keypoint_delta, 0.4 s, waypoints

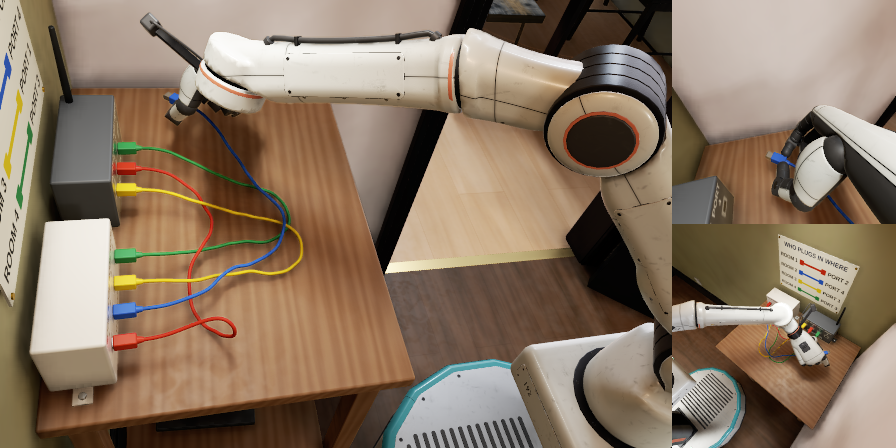R -153 646 761, -50 85 16, 34 2 94, 2, tips 24 49 154, 26 81 157, 9 64 89, -15 61 79, -31 60 72. Base. Camera 717, 12 76 64, 99 -16 0

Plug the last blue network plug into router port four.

R475497489504501457488501450t502515494i503484491m500500500r500500500l501500500 B500500500
